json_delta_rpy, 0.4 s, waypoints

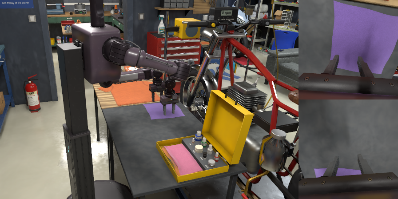R 466 -116 102, 3 0 -100, -98 21 -3, 48. L 510 87 102, 3 0 -100, 98 -21 3, 49. Base. Camera -469 -1320 897, 49 76 -42, 85 -53 2

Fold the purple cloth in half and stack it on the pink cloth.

{"right": {"position": {"x": 60.4, "y": 94.6, "z": -24.5}, "rotation": {"roll": -0.2, "pitch": 1.9, "yaw": -4.5}}, "left": {"position": {"x": 75.0, "y": 88.4, "z": -23.6}, "rotation": {"roll": 0.3, "pitch": 1.5, "yaw": -4.7}}, "base": {"forward": 0.0, "left": -0.1, "turn_left": 0.0}}
